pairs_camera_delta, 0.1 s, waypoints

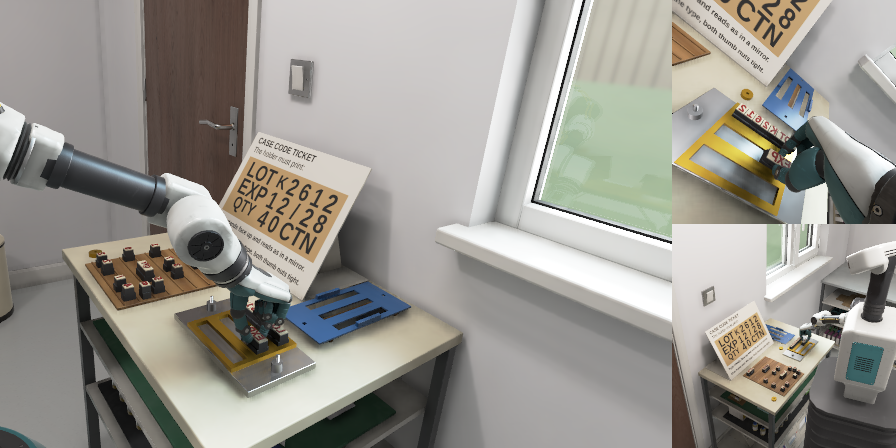R -127 172 730, -11 94 33, 74 -15 66, 6, tips 15 32 124, 15 60 126, 7 46 63, -10 42 56, -22 42 51. Base. Camera 458, 11 -94 -33

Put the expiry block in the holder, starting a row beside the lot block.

position x=+1 y=-9 z=-4 rotation rx=-0.3 ry=+0.2 rz=+0.4 grip=+9 thumb thumb_x=+0 thumb_y=-7 thumb_z=+0 index index_x=+0 index_y=+8 index_z=+0 middle middle_x=+0 middle_y=-1 middle_z=+1 ring ring_x=-1 ring_y=+0 ring_z=+1 little little_x=+1 little_y=-1 little_z=+1 | base forward=+0 left=+0 turn_left=+0.0
